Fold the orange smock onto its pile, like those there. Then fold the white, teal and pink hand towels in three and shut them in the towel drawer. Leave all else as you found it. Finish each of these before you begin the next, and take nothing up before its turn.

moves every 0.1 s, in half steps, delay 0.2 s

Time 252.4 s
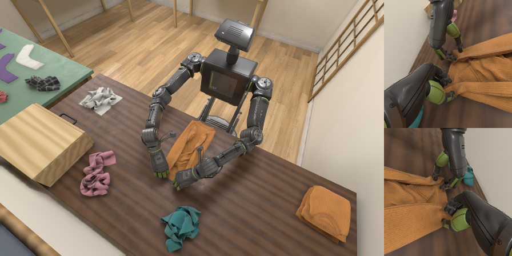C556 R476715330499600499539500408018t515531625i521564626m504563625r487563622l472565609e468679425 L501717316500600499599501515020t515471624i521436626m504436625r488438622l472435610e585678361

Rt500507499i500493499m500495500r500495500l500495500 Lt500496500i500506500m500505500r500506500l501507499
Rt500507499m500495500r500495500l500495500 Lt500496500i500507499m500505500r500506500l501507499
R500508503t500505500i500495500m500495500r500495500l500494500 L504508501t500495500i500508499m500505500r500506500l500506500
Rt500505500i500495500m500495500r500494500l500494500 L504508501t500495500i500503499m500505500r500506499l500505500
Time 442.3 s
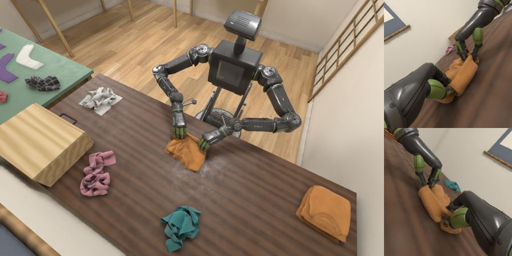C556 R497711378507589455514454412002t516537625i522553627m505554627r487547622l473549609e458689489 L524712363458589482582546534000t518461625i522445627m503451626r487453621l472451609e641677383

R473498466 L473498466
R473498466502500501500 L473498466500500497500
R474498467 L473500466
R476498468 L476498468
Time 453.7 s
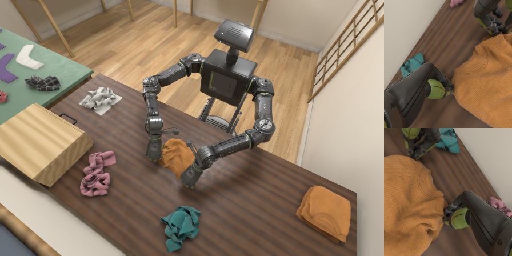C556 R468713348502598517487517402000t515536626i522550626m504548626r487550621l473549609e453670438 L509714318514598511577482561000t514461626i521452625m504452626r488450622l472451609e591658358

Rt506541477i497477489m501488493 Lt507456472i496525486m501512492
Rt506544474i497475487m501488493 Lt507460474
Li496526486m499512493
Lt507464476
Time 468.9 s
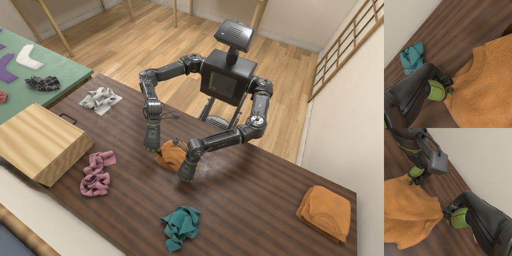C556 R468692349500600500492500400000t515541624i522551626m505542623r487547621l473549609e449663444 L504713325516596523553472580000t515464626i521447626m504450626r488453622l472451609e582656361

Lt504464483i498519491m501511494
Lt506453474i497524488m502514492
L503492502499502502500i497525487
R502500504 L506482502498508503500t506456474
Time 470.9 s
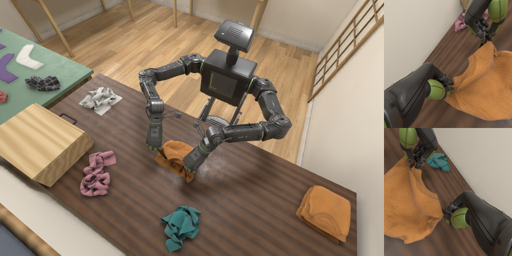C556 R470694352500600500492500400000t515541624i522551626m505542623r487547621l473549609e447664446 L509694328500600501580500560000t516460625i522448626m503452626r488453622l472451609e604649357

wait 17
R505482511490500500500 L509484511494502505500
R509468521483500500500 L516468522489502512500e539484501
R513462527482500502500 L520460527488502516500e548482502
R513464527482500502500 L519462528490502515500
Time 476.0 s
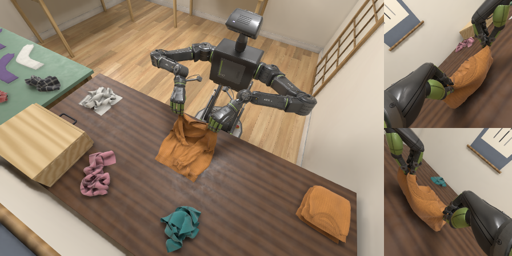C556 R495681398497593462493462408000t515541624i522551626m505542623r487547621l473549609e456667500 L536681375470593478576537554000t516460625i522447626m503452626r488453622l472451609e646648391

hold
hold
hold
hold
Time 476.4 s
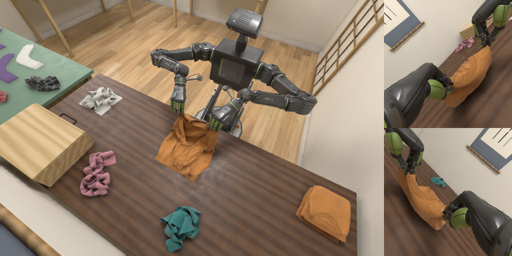C556 R496680399497592462493462408000t515541624i522551626m505542623r487547621l473549609e456667500 L536681376470593478576537554000t516460625i522447626m503452626r488453622l472451609e646648391

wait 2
R506510512493500500500 L507510510495500507500
R511522523487500501500 L515522520492500511500
R516528529484500501500 L517528527491500513500
R517528527484500501500 L516526526491500513500
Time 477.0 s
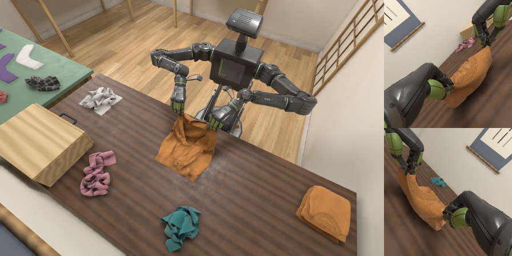C556 R496681400497592460493460409000t515541624i522551626m505542623r487547621l473549609e456668502 L537682377469592477575539553000t516460625i522447626m503452626r488453622l472451609e647649391

R516530526484500501500 L516530526492500514500
R513528527484500501500 L515528523492500514500
R514528525484500501500 L515528523490500515500
R514528525484500501500 L515528523491500513500
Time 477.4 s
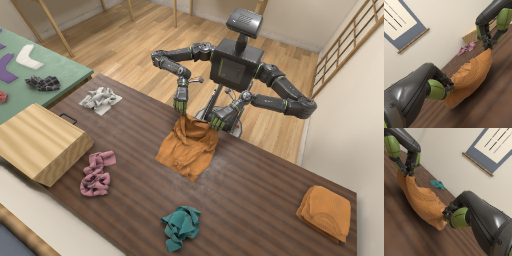C556 R499688405496586450493450414000t515541624i522551626m505542623r487547621l473549609e455674509 L540688382460587471570550550000t516460625i522447626m503452626r488453622l472451609e652657391

R514528522487500501500 L512528521492500511500
R509526519487500501500 L510526517493500510500
R508528516490500500500 L510528517494500508500
R508528516490500500500 L508528516494500508500e507528505
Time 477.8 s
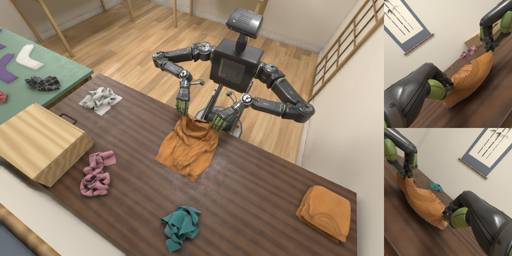C556 R502694410495580441494441420000t515541624i522551626m505542623r487547621l473549609e456681516 L542694386451580465565560547000t516460625i522447626m503452626r488453622l472451609e656667392

R510528514490500500500 L510528514493500510500e508526506
R508528516489500502500 L510528514493500510500e510532507
R508528516489500502500 L510528514494500508500
R508526513490500500500 L508526513494500508500
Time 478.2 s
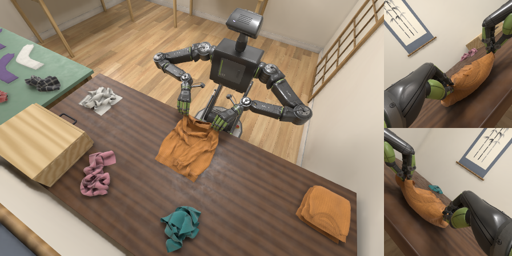C556 R503700412495575435494434425000t515541624i522551626m505542623r487547621l473549609e457687521 L544700389446575461561566544000t516460625i522447626m503452626r488453622l472451609e657673393

R504514508 L504516508
hold
hold
hold
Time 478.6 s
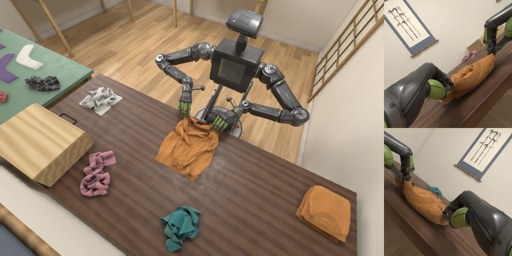C556 R504705415495571430494430429000t515541624i522551626m505542623r487547621l473549609e459692525 L545706392442571459557571541000t516460625i522447626m503452626r488453622l472451609e659680395

L502498501
hold
R500498500
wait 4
R502504504492500501500 L503504502497500505500
R504510508484500501500e507516517 L508508506492500511500
R505514511484500501500 L509512509491500513500
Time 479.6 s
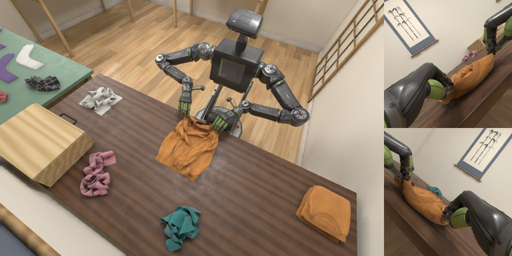C556 R504705415495571430494430429000t515541624i522551626m505542623r487547621l473549609e459691525 L545706392443571459558571541000t516460625i522447626m503452626r488453622l472451609e659680395

R505512511484500501500 L509512509491500513500
R503512512484500501500 L507512507492500514500
R505512513484500501500 L509514509492500514500
R506514512483500500500 L509514511491500513500
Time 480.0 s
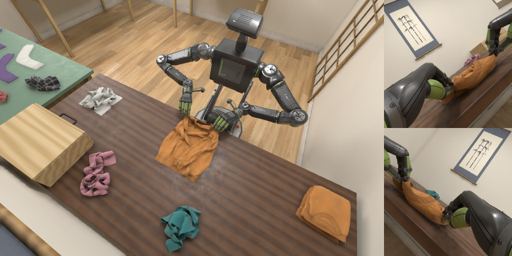C556 R505708416494562421495421439000t515541624i522551626m505542623r487547621l473549609e461697530 L547708393436562454550579536000t516460625i522447626m503452626r488453622l472451609e661687398

R506514512483500500500 L509514511491500513500
R505516513484500501500 L509516511491500513500
R506514512484500501500 L509516511492500511500
R504508508 L504508508494500508500
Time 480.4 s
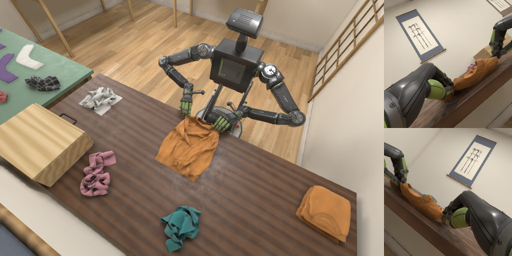C556 R506711419494552415496414449000t515541624i522551626m505542623r487547621l473549609e464702534 L548711395430552450542586530000t516460625i522447626m503452626r488453622l472451609e663693401

R502502504 L500502503
R502498501499500502500
hold
hold
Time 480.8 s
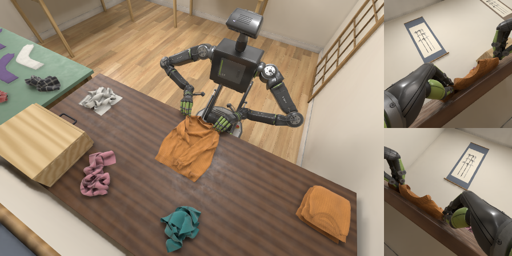C556 R507712420493547412496412453000t514541624i522551626m505542623r487547621l473549609e466703536 L549713397428547448538588527000t516460625i522447626m503452626r488453622l472451609e663695402

R500500500
hold
hold
L501498498
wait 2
L500498500
hold
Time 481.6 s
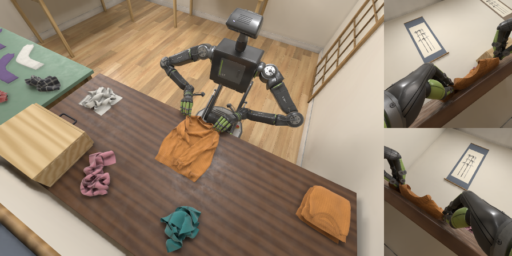C556 R507713420493546412497411454000t514541624i522551626m505542623r487547621l473549609e466704536 L549713396428547448538588527000t516460625i522447626m503452626r488453622l472451609e663695402

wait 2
R500496503t506536480i497478489m500496497r500503501l499502500 L500496503t505462479i496523489m502510494r499497500l500498501
R502492504t503516492i499496498m499509502r499512501l498508501 L503494507t502483491i498507496m501496498r499492500l498489502
R504492505t501491500i499514500m499525505r499521501l498522501 L503492507t500509499i499487500m500480501r499476502l499479501
R504492505t501479501i499520499m500527502r499522500l500523500 L504494505t499519500i499482500m501481500r500474501l500477500
R503492507t501474502i499520498m500519501r501515499l501516499 L504492505t500524501i499480499m502484499r501482500l502484499
R503492507t500482501m501511499r501508499 L504492505t499517501i499488499m501490499r501493498l501492499
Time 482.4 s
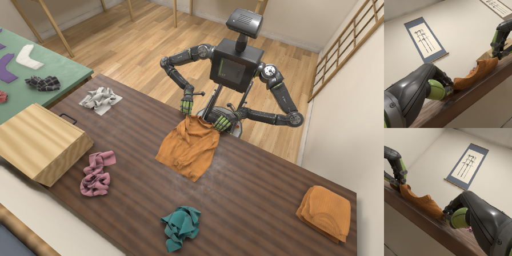C556 R507711421493546412497411454001t515541623i521558626m503556626r486561622l471563611e466703536 L549712397428547449538588527004t515460623i521442626m503441626r487439623l470437611e663695402

R504492505501500498500t500495500i500504500l501503499 L504492505t500506500i500496499l501497499
R505492506t500501500 L504494508t500499500i500501500m500497500r500500499
R506492512502500501500 L509494511501500498500t500498500
R508494520503500500500 L513494517502500497500
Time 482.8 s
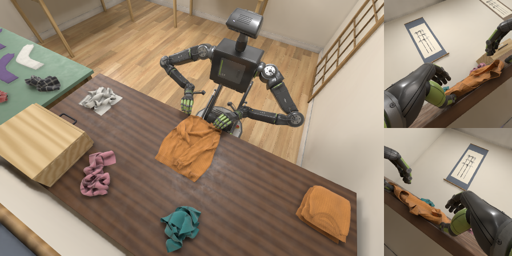C556 R508710422493547412496412453039t515519624i521574625m504572626r487573621l472574609e465702537 L550710399428547448538588527039t515480624i521426625m504428625r488427622l472425609e664694402

R510494524503500500500 L515494520e507492500
R509494521503502500500 L515494520501500498500
R509494521503500500500 L514494518502500497500
R509494521504500501500 L514494518
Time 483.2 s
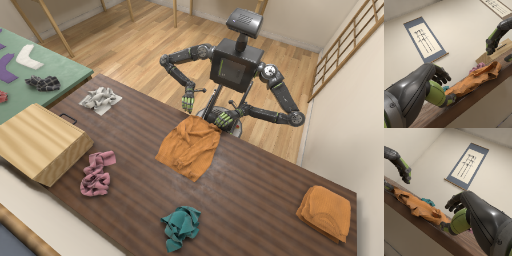C556 R509709427493548413496412452037t515521625i521573625m504573626r487573621l473575609e465700539 L553709402429548449539588528036t515479624i521428626m504428625r488427622l472425609e666693402

L509496511
R502496504500500500500
hold
hold
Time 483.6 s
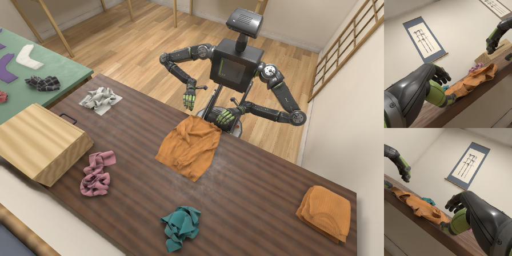C556 R511708430493550414496413450037t515521625i521573625m504573626r487573621l473575609e465698541 L555709405430550449541587529036t515479624i521428626m504428625r488427622l472425609e667693403

hold
hold
R497494498506500499500 L501486491506500492500
R495492497 L503482490507500490500
hold
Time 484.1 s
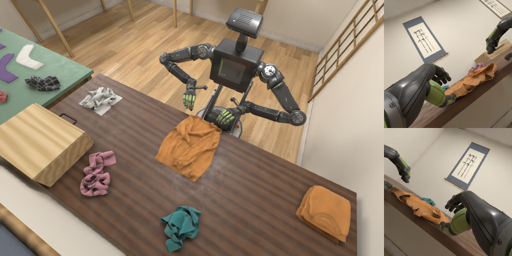C556 R511708430493550414496414450037t515521625i521573625m504573626r487573621l473575609e464698541 L555709405430551450541586530036t515479624i521428626m504428625r488427622l472425609e667692403

hold
hold
B501500500
B503500500
B506500500
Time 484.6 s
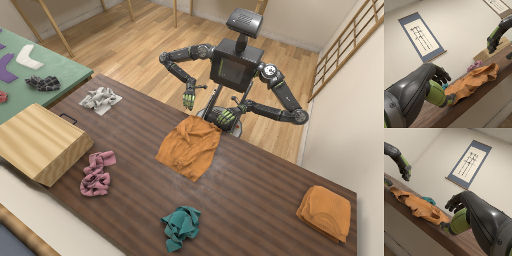C556 R510707430493552415495415448037t515521625i521573625m504573626r487573621l473575609e464697541 L555707404432554451544584532036t515479624i521428626m504428625r488427622l472425609e668690402

L498500499 B506500500
hold
B501500500
hold
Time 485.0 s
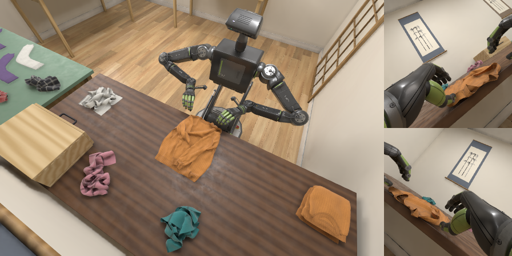C556 R509707428493552415495415448037t515521625i521573625m504573626r487573621l473575609e463697539 L554707402432554451544584532036t515479624i521428626m504428625r488427622l472425609e667690401

B501500500
hold
B502500500
hold
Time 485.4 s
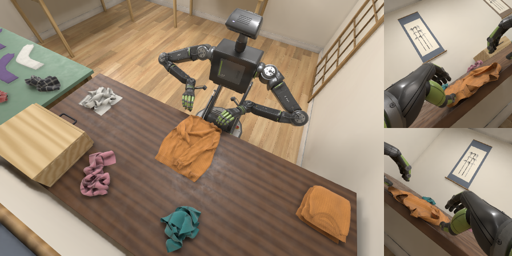C556 R509707428493552415495415448037t515521625i521573625m504573626r487573621l473575609e463697539 L554707402432554451544584532036t515479624i521428626m504428625r488427622l472425609e667690400

B502500500
B503500500
B503500500
B503500500
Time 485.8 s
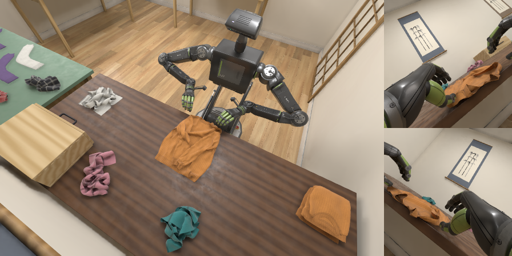C556 R509707427493552415495415448037t515521625i521573625m504573626r487573621l473575609e462697538 L554707402432554451544584532036t515479624i521428626m504428625r488427622l472425609e666690400

B504500500
B504500500
B504500500
B504500500
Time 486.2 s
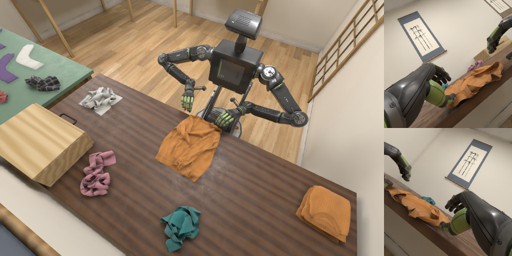C556 R508707426493552415495415448037t515521625i521573625m504573626r487573621l473575609e462697537 L553707400432554451544584532036t515479624i521428626m504428625r488427622l472425609e666690398

B505500500
B505500500
B505500500
B505500500
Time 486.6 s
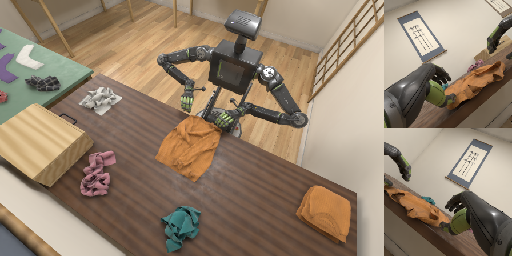C556 R507707424493552415495415448037t515521625i521573625m504573626r487573621l473575609e461697535 L552707398432554451544584532036t515479624i521428626m504428625r488427622l472425609e664690396

B505500500
B505500500
B505500500
B506500500
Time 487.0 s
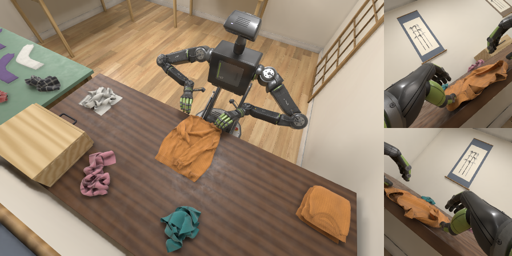C556 R506707422493552415495415448037t515521625i521573625m504573626r487573621l473575609e459697533 L551707396432554451544584532036t515479624i521428626m504428625r488427622l472425609e663690394

B506500500
B505500500
B505500500
B505500500
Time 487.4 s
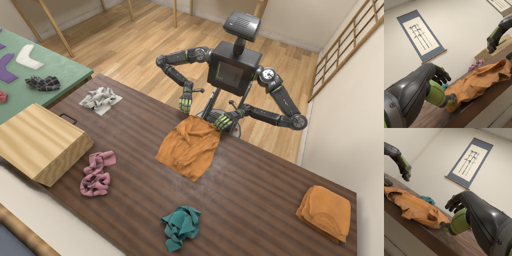C556 R505707420493552415495415448037t515521625i521573625m504573626r487573621l473575609e458697531 L550707394432554451544584532036t515479624i521428626m504428625r488427622l472425609e662690392

B506500500
B506500500
B505500500
B505500500
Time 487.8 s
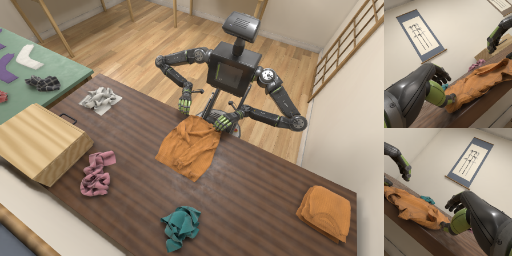C556 R504707418493552415495415448037t515521625i521573625m504573626r487573621l473575609e457697529 L549707392432554451544584532036t515479624i521428626m504428625r488427622l472425609e661690390

B505500500
B504500500
B504500500
B504500500
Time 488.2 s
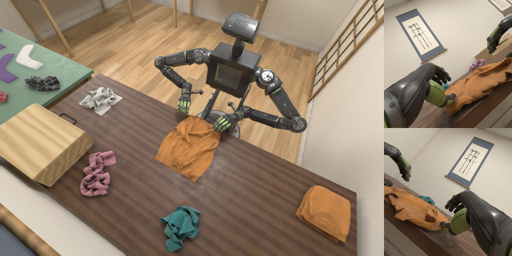C556 R503707416493552415495415448037t515521625i521573625m504573626r487573621l473575609e456697527 L548707391432554451544584532036t515479624i521428626m504428625r488427622l472425609e660690389

B504500500
B504500500
B504500500
B503500500
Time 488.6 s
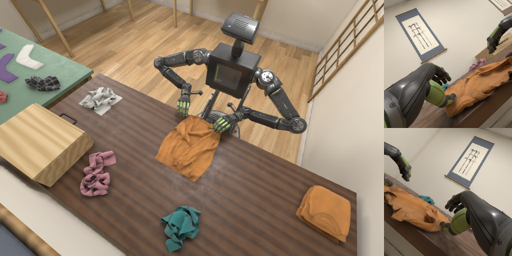C556 R502707415493552415495415448037t515521625i521573625m504573626r487573621l473575609e455697526 L547707389432554451544584532036t515479624i521428626m504428625r488427622l472425609e659690387

B503500500
hold
B502500500
hold
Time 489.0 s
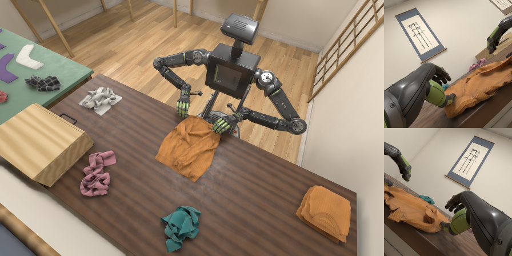C556 R501707413493552415495415448037t515521625i521573625m504573626r487573621l473575609e455697524 L546707388432554451544584532036t515479624i521428626m504428625r488427622l472425609e659690386

B502500500
hold
hold
hold
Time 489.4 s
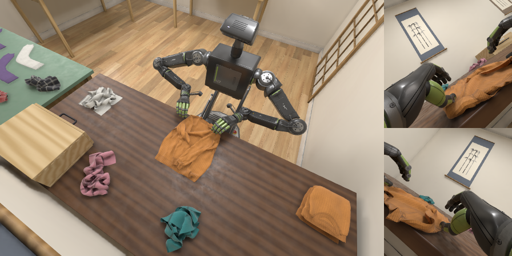C556 R501707413493552415495415448037t515521625i521573625m504573626r487573621l473575609e454697524 L546707387432554451544584532036t515479624i521428626m504428625r488427622l472425609e658690385

B507500500
B521500500
B534500500
B536500500
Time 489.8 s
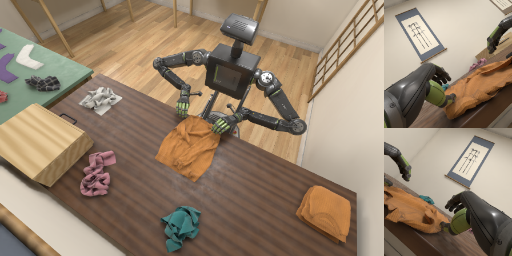C556 R500707412493552415496414449037t515521625i521573625m504573626r487573621l473575609e453697521 L545706386432554451544584531036t515479624i521428626m504428625r488427622l472425609e656690382

B528500500
hold
hold
hold
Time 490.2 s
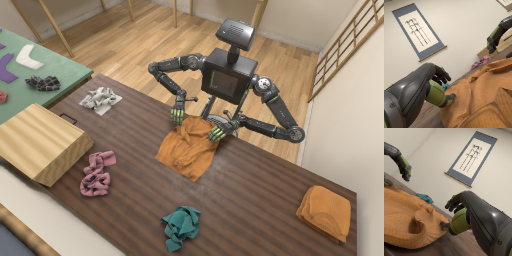C556 R493708399493553415495415448037t515521625i521573625m504573626r487573621l473575609e447697511 L538707373432555451545584532036t515479624i521428626m504428625r488427622l472425609e651690372

hold
hold
hold
hold
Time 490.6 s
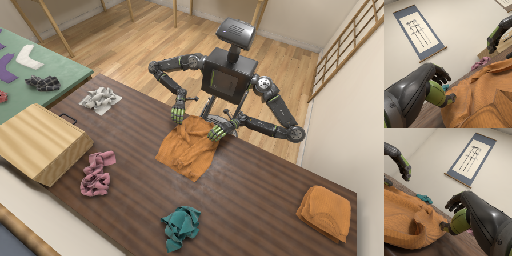C556 R494707401493552415495415448037t515521625i521573625m504573626r487573621l473575609e447697511 L539707375432554451544584531036t515479624i521428626m504428625r488427622l472425609e651690373

hold
R498496496502500501500t500502500m500498500r500499500l500498500 L498496499501500498500t500499500i500502500m500501500r500501500l500502500
R483484476512496501500t500506500i500496501m500494500r500495500l500495500 L486484482506502492500t500495500i500505500m500505500r500505500l500505500
R468470455520490500500i500496501l500495500 L472468467510504485500l500505500
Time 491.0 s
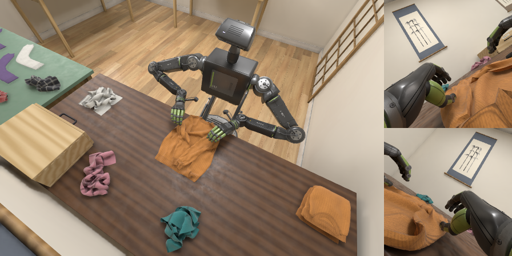C556 R494707400493552415495415448037t515521625i521573625m504573626r487573621l473575609e447697511 L539707374432555451544584532036t515479624i521428626m504428625r488427622l472425609e651690372

R461462448524488500500t500505500i500495500m500495500r500495500l500495500 L465460463511504481500i500502500m500501500
R460462446527490500500t500503499m500498499r500493500l500493500 L465458463512506479500t501487497i500508498m500503499
R464464447527490500500t500510497i500493498m500496498r500498500l500498500 L466462468514506480500t500496499i500503499m500501499
R467468450526488499500t500503499i500497499m500498499 L470466476514506480500t501490497i500506498m500504499e472438477
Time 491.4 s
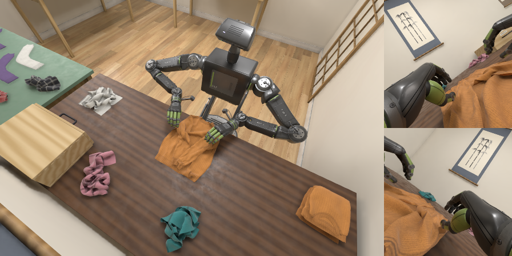C556 R487701391498564423500423436026t515527625i521568626m504567626r487567621l472569609e442687504 L533701368437565457554576536027t515474624i521432626m504431625r488432621l472430609e647680367

R471476455522488501500t500507499i500495499m500497500 L471476492511510481500t499506502i500496501m500500501
R476484461519490501500t501510498i500494499m500497500 L474484506507516480500
R481492464519492501500t501510497 L477490518507520480500
R484494464518490503500t499493502i500503501m500502501 L478492524507520480500
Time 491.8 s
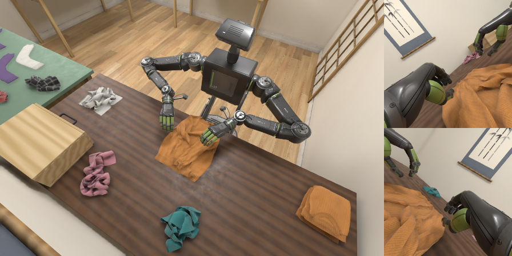C556 R480696380504577436506436423015t515534623i521563624m504564625r487566621l472568609e439678495 L526695364445577467567564538019t515468623i521436624m504434625r488432621l472430609e641669363

R484496464518490503500e496458458 L478496524507520480500
R484496464519490504500 L477496525508522479500
R483496466519490504500t500495501 L477494525507522480500
R483498466518490503500i500501500 L477494525507520480500
